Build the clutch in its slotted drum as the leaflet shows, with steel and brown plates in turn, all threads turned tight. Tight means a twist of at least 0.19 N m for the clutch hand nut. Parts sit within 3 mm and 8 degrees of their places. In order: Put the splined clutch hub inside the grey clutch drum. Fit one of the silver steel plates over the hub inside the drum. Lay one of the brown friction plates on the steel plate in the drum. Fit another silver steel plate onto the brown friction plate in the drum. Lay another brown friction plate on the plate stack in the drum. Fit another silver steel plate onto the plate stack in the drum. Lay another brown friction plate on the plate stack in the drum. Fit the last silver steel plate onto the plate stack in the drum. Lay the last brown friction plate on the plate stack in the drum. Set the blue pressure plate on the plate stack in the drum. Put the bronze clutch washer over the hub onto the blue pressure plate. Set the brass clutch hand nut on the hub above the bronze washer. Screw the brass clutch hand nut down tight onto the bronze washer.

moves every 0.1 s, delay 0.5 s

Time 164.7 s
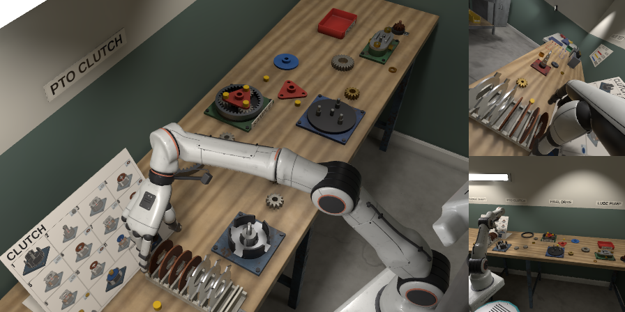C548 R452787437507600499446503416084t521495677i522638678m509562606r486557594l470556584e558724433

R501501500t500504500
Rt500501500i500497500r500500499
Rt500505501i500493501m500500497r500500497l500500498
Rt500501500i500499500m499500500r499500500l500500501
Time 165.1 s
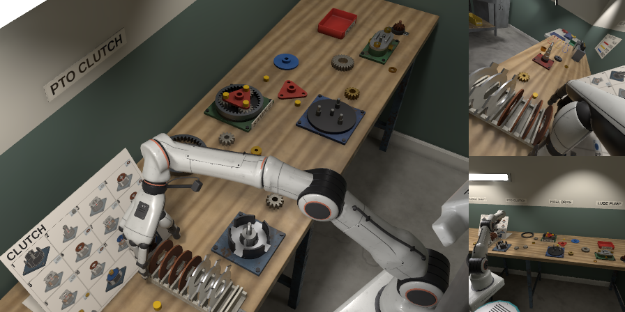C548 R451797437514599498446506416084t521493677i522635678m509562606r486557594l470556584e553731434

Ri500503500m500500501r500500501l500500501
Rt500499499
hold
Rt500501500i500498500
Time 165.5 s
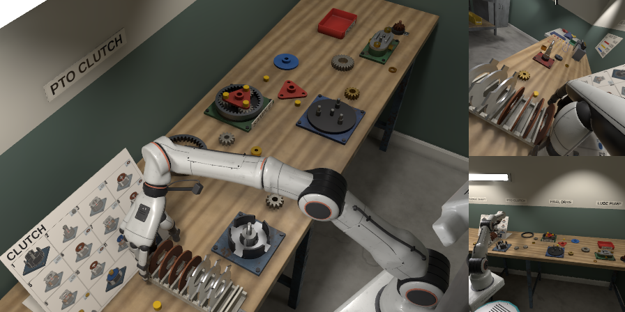C548 R451799437513599498446506416080t521497677i522634678m509562606r486557594l470556584e553730434

Rt500505500i500497500
Ri500497500
Rt500504500i500497500
Rt500504500i500497500
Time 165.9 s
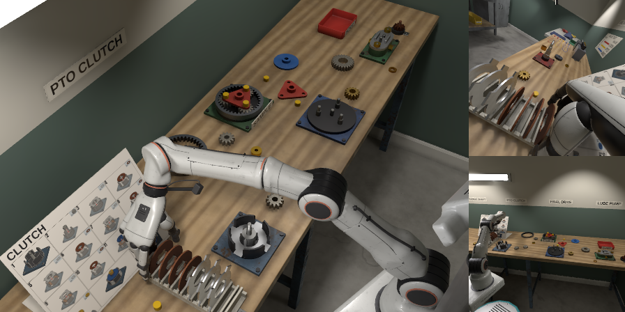C548 R451799437513599498446506416079t521498677i522635678m509562606r486557594l470556585e553730434

Rt500504500i500497500
Rt500504500i500497500
Rt500504500i500497500
Rt500501500i499500500m500500499
R501498500t500504500i500497500m500500496r500501497l500500497
Rm500499495r500500496l501500496
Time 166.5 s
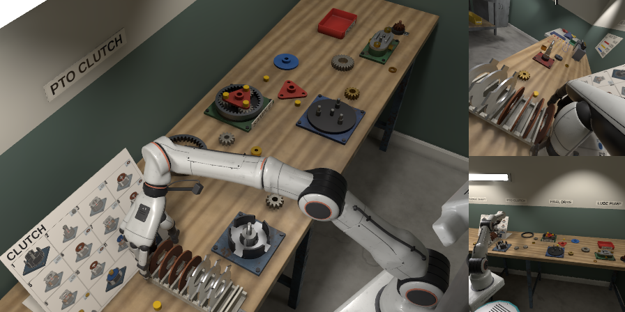C548 R451799437513599498446506416071t522503677i522630678m509562606r486557594l470556585e553730434

Rt500505500i501495500m500500495r500500496
R501497500i500495500m500500495r500500496l501501496
R501489500t500505500i500494500m500500495r500500496
R502478501m500500496r500500496l500501497
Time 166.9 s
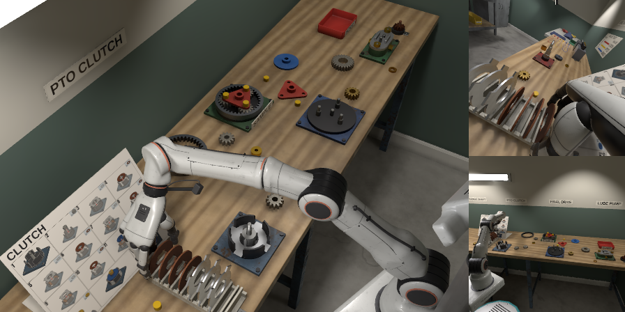C548 R451799438513599498446506416068t522506677i521629678m509562605r486557594l470556585e553730434

R505466504m500501497r500501497l500501497
R509462512
R518469527i500495501m500501498r499502498
R527482540
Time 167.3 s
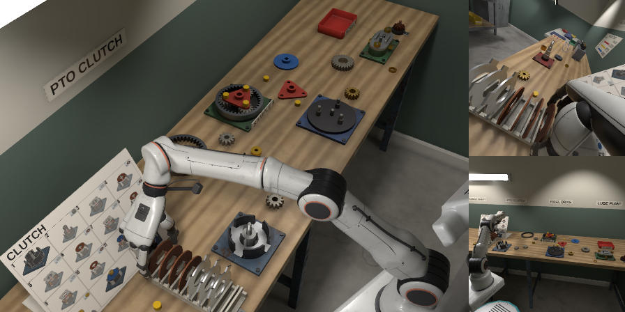C548 R451798438513599498446506416067t522507677i522628678m509562599r486557589l470556579e553731434

R534488544
R539490540499500500500
R546492528
R553494516499500501500
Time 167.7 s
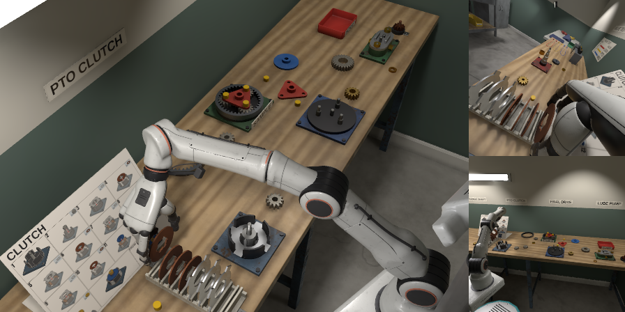C548 R453784441512599499446506416067t522507676i521628678m509563595r486558585l470557576e554730435

R557495505498500501500
R558496500498499501500
R556498499498499501500
R553498499499500501500
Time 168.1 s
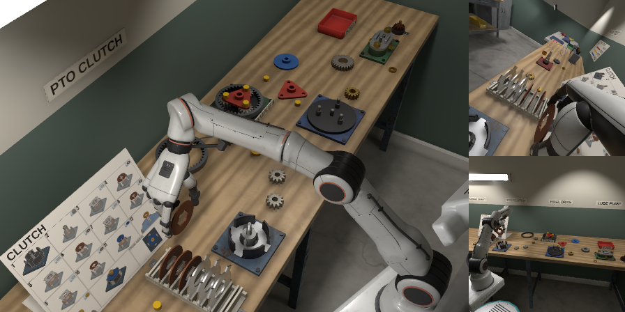C548 R468780459511599498446504416067t522507676i521628678m509563594r486559584l469557576e562723441

R542498499499500500500
R530498499499499500500
R517499499499499499500
R507499500
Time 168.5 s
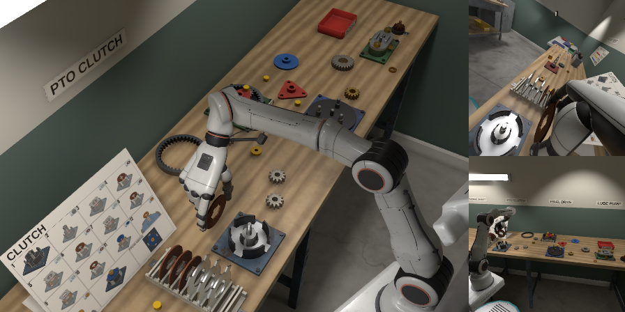C548 R492778460508600495446500416067t522507676i521628678m509563594r486559584l469557576e582708436

R503500500
hold
hold
hold
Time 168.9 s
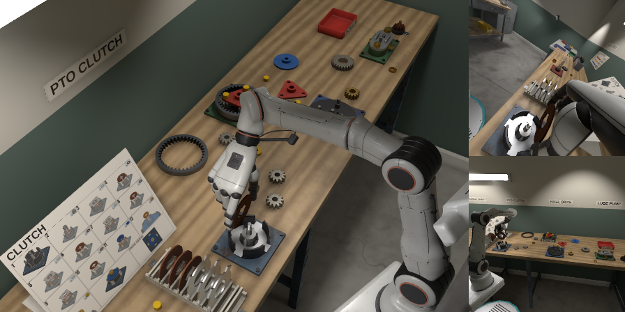C548 R508778460505600494446498416067t522507676i521628678m509563594r486559584l469557576e596701430

R503500498
R505500497500501499500
R507499496
R508498496
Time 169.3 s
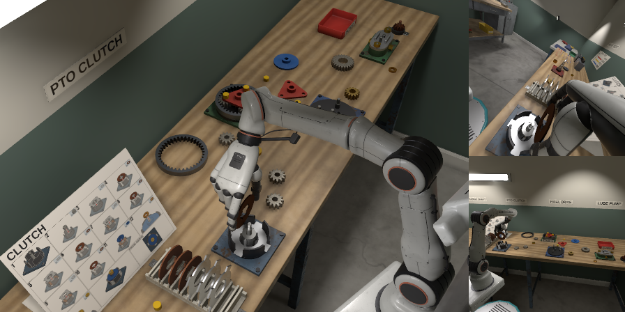C548 R508778460506600494447498415067t522507676i521628678m509563594r486559584l469557576e596701430

R508498496
R509499495
R509501495
R509501495
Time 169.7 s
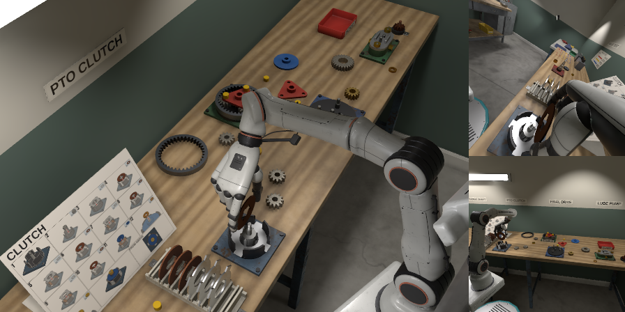C548 R509778459507600494446499416067t522507676i521628678m509563594r486559584l469557576e597700429

R509502495
R509502495
R508503496
R508504496
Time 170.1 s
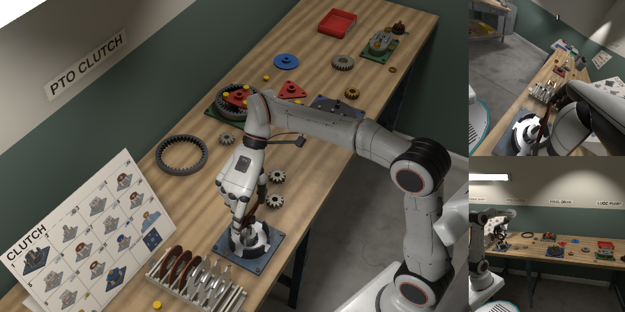C548 R513779457507600494446499416067t522507676i521628678m509563594r486559584l469557576e599699427

R507506496
R507506497
R506507497
R505507497t499506500i501495500
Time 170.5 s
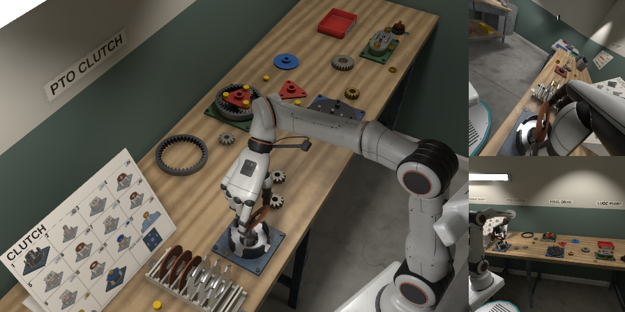C548 R516780455507600494446499416067t522507676i521628678m509563594r486559584l469557576e602698425

R504507497
R504508498
R504509499
R503508500500500501500
